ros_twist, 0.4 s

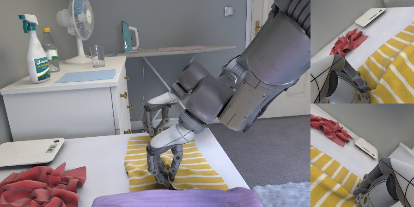R 654 -137 230, 19 1 -98, 98 -2 19, 0, tips 18 45 133, 26 56 136, 9 57 136, -11 52 132. L 638 104 215, 0 0 -100, -100 4 0, 0, tips 17 -40 135, 25 -54 136, 8 -55 136, -11 -52 132. Base. Camera 677 683 581, -4 -96 -29, -100 6 -6

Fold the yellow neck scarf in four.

right_twist: {linear: {x: -0.022, y: -0.001, z: 0.046}, angular: {x: 0.00, y: 0.20, z: 0.01}}
right_gripper: {position: 0.000}
right_thumb: {thumb_x: 0.000, thumb_y: 0.000, thumb_z: 0.000}
right_index: {index_x: 0.000, index_y: 0.000, index_z: 0.000}
right_middle: {middle_x: 0.000, middle_y: 0.000, middle_z: 0.000}
right_ring: {ring_x: 0.000, ring_y: 0.000, ring_z: 0.000}
left_twist: {linear: {x: -0.004, y: 0.000, z: 0.058}, angular: {x: 0.00, y: 0.04, z: 0.02}}
left_gripper: {position: 0.000}
left_thumb: {thumb_x: 0.003, thumb_y: -0.020, thumb_z: -0.019}
left_index: {index_x: -0.005, index_y: 0.013, index_z: -0.008}
left_middle: {middle_x: 0.000, middle_y: 0.006, middle_z: -0.006}
left_ring: {ring_x: 0.000, ring_y: 0.000, ring_z: 0.000}
cmd_vel: {linear: {x: 0.000, y: 0.000}, angular: {z: 0.000}}
